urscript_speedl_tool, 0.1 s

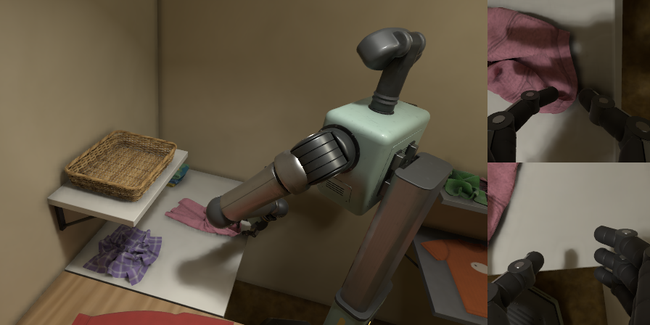R 197 947 1230, -62 77 15, 24 0 97, 50, tips 0 -34 145, 23 33 147, 0 33 146, -23 33 147. L 123 1002 1045, -52 81 26, 72 59 -37, 19, tips 0 19 145, 23 -103 129, 0 -18 146, -23 -103 129. Base. Camera 1833, 7 53 84, 99 -13 0

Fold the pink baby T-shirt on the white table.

speedl(in_tool([0.000, 0.000, 0.000, 0.00, 0.00, 0.00]), a=5) # right
rq_move(155) # right
set_thumb([0.000, 0.000, 0.000]) # right
set_index([0.000, 0.000, 0.000]) # right
set_middle([0.000, 0.000, 0.000]) # right
set_ring([0.000, 0.000, 0.000]) # right
speedl(in_tool([-0.003, 0.003, -0.018, 0.00, 0.00, 0.00]), a=5) # left
rq_move(212) # left
set_thumb([0.000, 0.011, 0.000]) # left
set_index([0.000, 0.000, 0.000]) # left
set_middle([0.000, -0.022, 0.002]) # left
set_ring([0.000, 0.000, 0.000]) # left
set_base([0.000, 0.000, 0.00])
